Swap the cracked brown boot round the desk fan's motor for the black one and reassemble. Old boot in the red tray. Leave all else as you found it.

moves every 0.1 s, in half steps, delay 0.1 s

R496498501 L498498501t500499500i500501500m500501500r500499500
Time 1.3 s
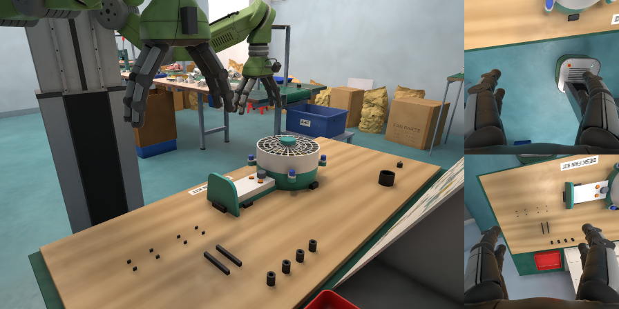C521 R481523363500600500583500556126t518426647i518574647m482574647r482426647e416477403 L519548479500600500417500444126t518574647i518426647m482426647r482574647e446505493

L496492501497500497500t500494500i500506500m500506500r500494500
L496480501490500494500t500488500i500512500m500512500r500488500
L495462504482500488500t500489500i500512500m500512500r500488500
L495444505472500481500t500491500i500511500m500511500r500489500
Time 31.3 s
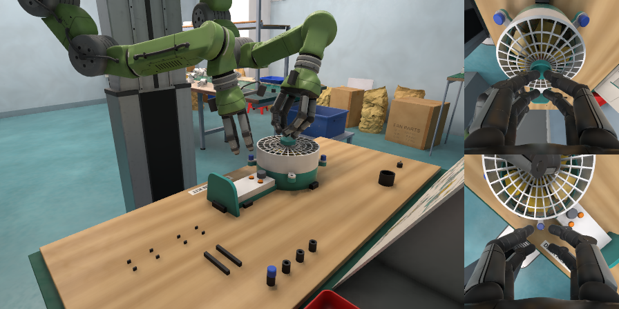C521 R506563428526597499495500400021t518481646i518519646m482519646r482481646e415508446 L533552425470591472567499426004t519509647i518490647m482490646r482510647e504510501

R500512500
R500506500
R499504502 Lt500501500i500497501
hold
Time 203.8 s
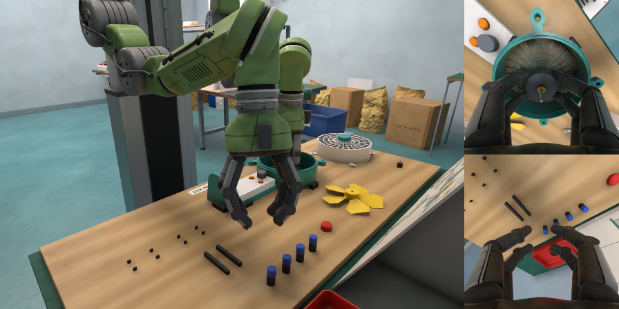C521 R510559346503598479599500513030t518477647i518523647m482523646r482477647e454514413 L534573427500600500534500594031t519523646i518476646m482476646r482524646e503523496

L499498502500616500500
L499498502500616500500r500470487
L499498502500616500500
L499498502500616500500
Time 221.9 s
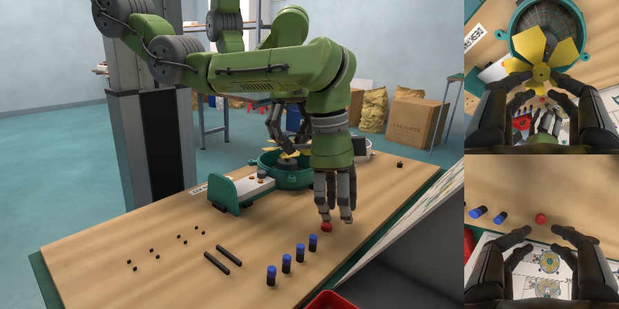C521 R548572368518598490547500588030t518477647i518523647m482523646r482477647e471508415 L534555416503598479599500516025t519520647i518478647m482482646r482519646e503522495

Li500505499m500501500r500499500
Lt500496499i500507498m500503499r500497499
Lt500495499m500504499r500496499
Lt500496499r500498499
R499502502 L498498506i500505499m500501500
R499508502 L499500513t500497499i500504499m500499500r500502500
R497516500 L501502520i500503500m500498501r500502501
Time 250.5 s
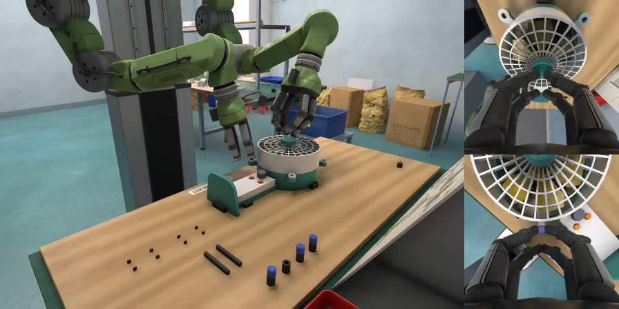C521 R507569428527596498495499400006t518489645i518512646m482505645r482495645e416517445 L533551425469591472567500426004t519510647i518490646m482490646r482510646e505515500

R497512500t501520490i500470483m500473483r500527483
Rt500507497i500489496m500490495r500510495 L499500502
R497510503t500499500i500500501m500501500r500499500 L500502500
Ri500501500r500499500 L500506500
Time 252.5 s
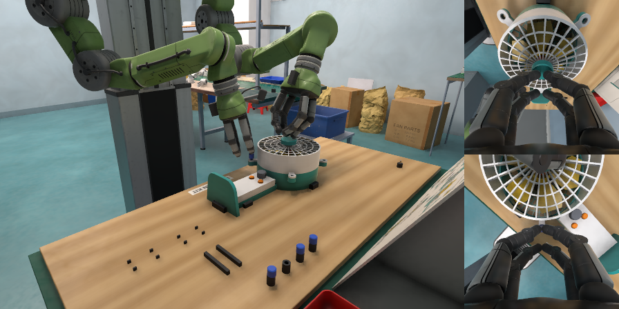C521 R507565428526596498495500400000t518494647i518508647m482507647r482493647e416516445 L533552425469591472567500426003t518510646i518491646m482490646r482510646e505515500

R498510499t500511494i500482491m500480490r500520490
R499516502t500506497i500490496m500488495r500512495 Li500498501
R499518504t500503499i500495498m500493497r500507497
R497520503t500506498i500492497m500489496r500511496
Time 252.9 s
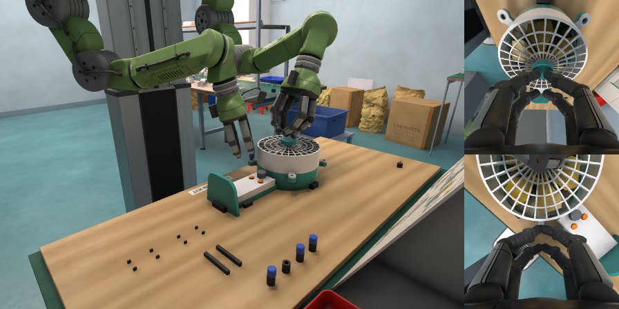C521 R507566428527596498495499400000t518494646i518507646m482506647r482494647e416516446 L533552425469591472567500426003t518510646i518491646m482490646r482510646e505515500

R496522502m500489495r500511495
R497516500i500490496m500488495r500512495
R499508502t500507497i500488495m500487494r500513494 Lt500503502i500497502
R496500502t500508496i500487494m500486493r500514493
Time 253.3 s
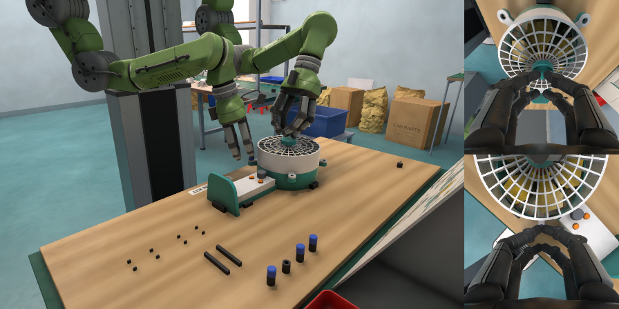C521 R507567428527596498495499400000t518494646i518508647m482506647r482494648e415517446 L533552425469591472567500426003t518510646i518491646m482490646r482510646e505515500

R493494502i500486494r500515493
R490490502t500503498i500492496m500492495r500508495
R487488502t500492500i500503499m500504498r500496498
R492492501t500487500i500511500m500512499r500487499 Li500497501
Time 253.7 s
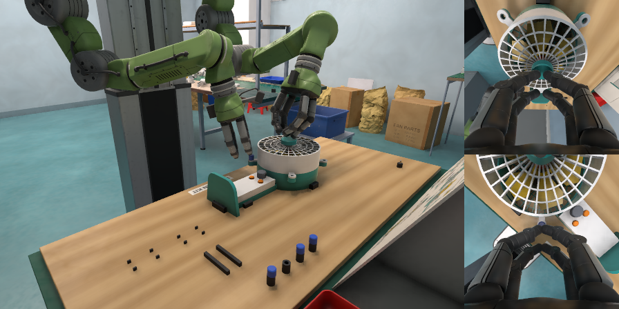C521 R505565428526596498495500400000t518493646i518507646m482506646r482494646e414516446 L533552425469591472567500426003t518509647i518491647m482490646r482510646e505515500

R494496500t500488501i500512501m500513500r500487500
R497498500m500510501 Lt500504501
R497498500 Li500496502
Ri500502500
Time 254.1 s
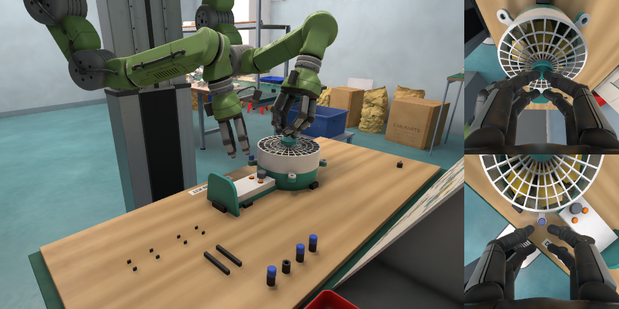C521 R504564429526596498495500400020t518481647i518518647m482518646r482481646e413516446 L533552425469591472567500426003t518510646i518491646m482490646r482510646e505515500

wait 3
Li500495502
R501502498
hold
hold
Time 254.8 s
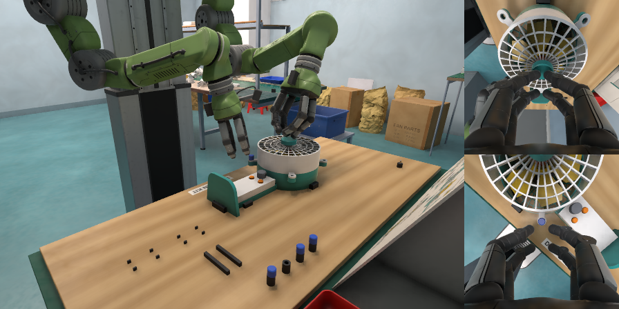C521 R504565428526596498495500400022t518481647i518519647m482519646r482481646e413516446 L533552425469591472567500426003t518510646i518491646m482490646r482510646e505515500

hold
R502496483500508500500 Li500495502
R502490462500520500500
R504482435500536500500 Li500494502
R506476415502548501500 Lt501503501
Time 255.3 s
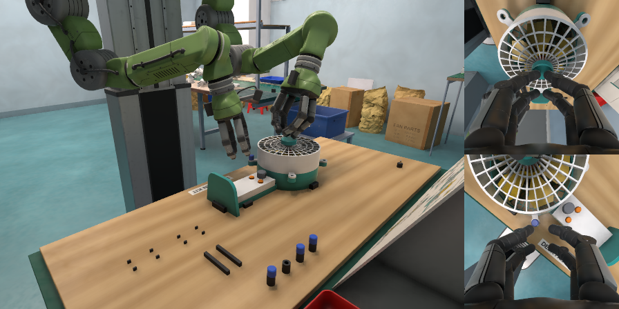C521 R504563422526596496485500401022t518481647i518519647m482519646r482481646e416516446 L533552425469591472567500426004t518510646i518491646m482490646r482510646e505515500

R509474399500554500500
R510480392500554500500
R510486386499550502500 Lt501503502
R510492383499548502500 Li500494503
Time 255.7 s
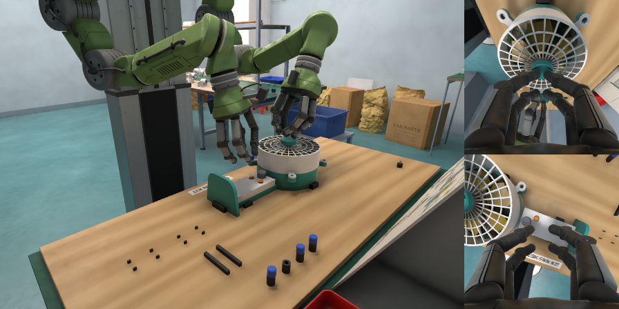C521 R506558399523597487447501415022t518481647i518519647m482519647r482481646e428515441 L533552425469591472567500426004t518510646i518490646m482490646r482510646e505515500

R511496385497546500500
R511500385497546500500 Lt501504502
R511510387499546502500
R513520386497550500500
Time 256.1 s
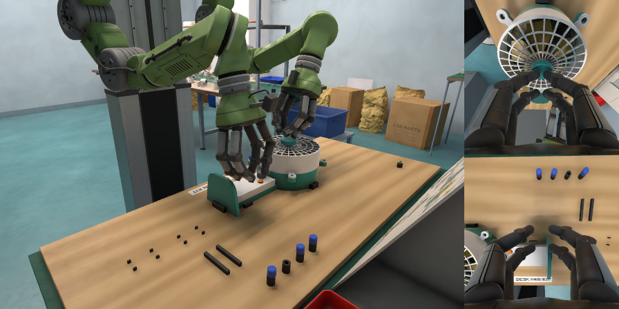C521 R509558374516597481421501438022t518481647i518519647m482519647r482481646e441514430 L533552425469591472567500426004t519510647i518490647m482490646r482510646e505515500

R513532389497552500500
R515540396497552500500
R512538417498544499500 Li500495502
R509534441498532499500
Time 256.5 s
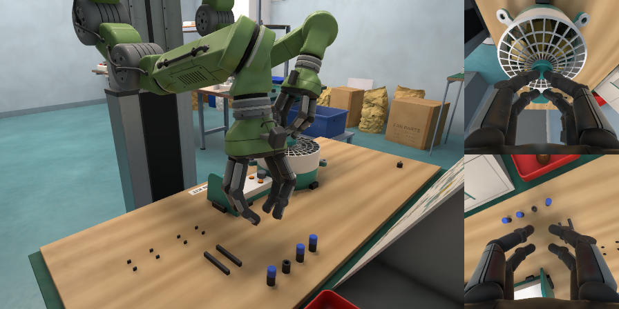C521 R512566350506597476404500473022t518481647i518519647m482519647r482481646e453511416 L533552425469591472567500426004t519509647i518490647m482490646r482510646e505515500

R505526464497520500500 Lt500505501
R503516481496512499500
R502512491498506499500
R501510496
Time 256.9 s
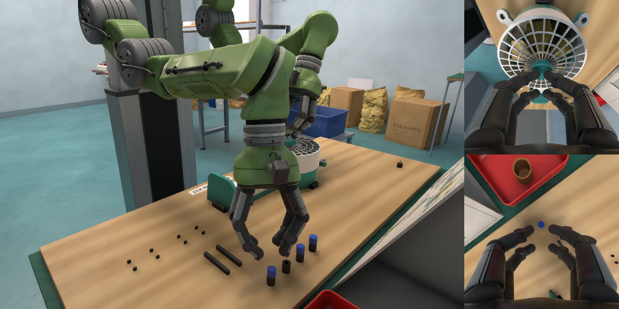C521 R513571342503597475401500487022t518481647i518519647m482519647r482481646e456510412 L533552425469591472567500426005t519511647i518490647m482490646r482510646e505515500

R500506497
R500504500498500499500
R500502500
Lt500503501
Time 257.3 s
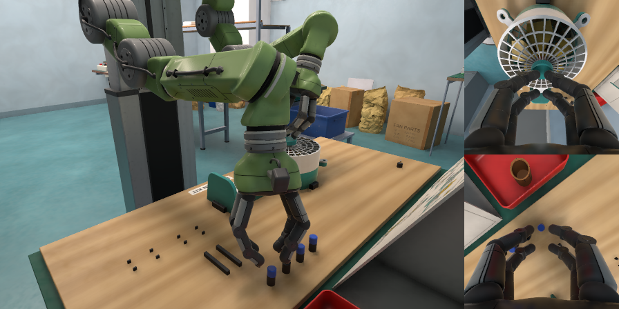C521 R513572341504597475401500487022t518481647i518519647m482519647r482481646e456510412 L533552425469591472567500426005t519511647i518490647m482490646r482510646e505515500

R500500500500502500500
Lt500502501
hold
hold
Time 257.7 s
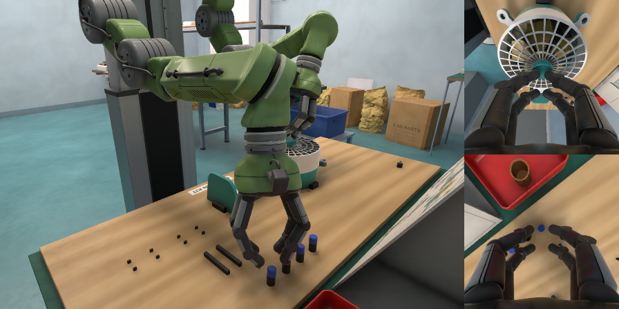C521 R513573341503597475401500488022t518481647i518519647m482519647r482481646e456510411 L533552425469591472567500426005t518511647i518490647m482490646r482510646e505515500

hold
hold
Lt500501501
R499498502
hold
hold
Lt500501501
hold
R500500503 Li500496502
Lt500501501
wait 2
R499502502 L497506503
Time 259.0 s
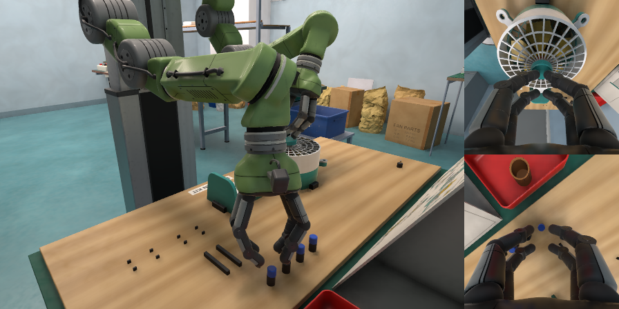C521 R513573341503597475401500488022t518481647i518519647m482519647r482481646e456510412 L533552425469591472567500426005t518510647i518489647m482490646r482510646e505515500

R499508502 L497502503i500497502
R499514502 L497498503
R500518500 L497494503
R500516503 Lt500500499
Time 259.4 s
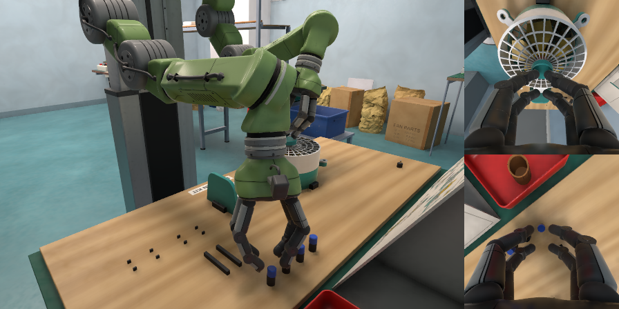C521 R513576341503597475401500488022t518481647i518519647m482519647r482481646e456511412 L533551425469591472567500426008t518511648i518487648m482490646r482510646e505515500

R500510503 Lt500499499i500501499
R499504502 Li500503498
hold
Rt500503500i500498500m500498500r500502500
Rt500505500i500495500m500495500r500505500
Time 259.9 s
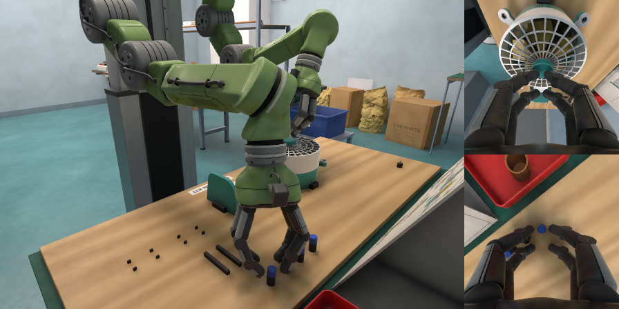C521 R513577341503597475401500488022t518481647i518519647m482519647r482481646e456511412 L533551425469591472567500426005t518510647i518489647m482490646r482510646e505515500

R499500502t500505500
Rt500505500i500495500m500495500r500505500
Rt500505500i500495500m500495500r500505500
Rt500505500i500498500m500495500r500505500
